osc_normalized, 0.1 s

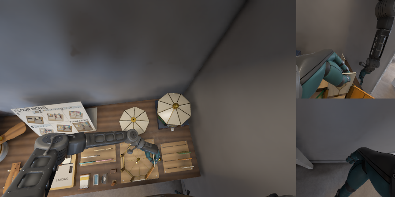R -157 -222 627, 22 31 -93, -50 -78 -38, 96, tips 15 -12 123, 21 106 124, 4 106 125, -13 107 122. L 122 -33 915, -75 -10 -65, -2 99 -14, 0, tips 16 -40 124, 22 -53 126, 3 -52 124, -13 -51 122. Base. Head -7 69. Camera 215 -7 1740, 36 -4 -93, -12 -99 0

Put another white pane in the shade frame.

[0.000, 0.000, 0.000, 0.000, 0.000, 0.000, -1.00, 0.000, 0.000, 0.000, 0.000, 0.000, 0.000, 0.000, 0.000, 0.000, 0.000, 0.000, 0.000, -0.002, 0.004, -0.082, 0.000, 0.000, 0.000, 1.00, 0.000, 0.000, 0.000, 0.000, 0.000, 0.000, 0.000, 0.000, 0.000, 0.000, 0.000, 0.000, 0.000, 0.000, 0.000, 0.000, 0.000]
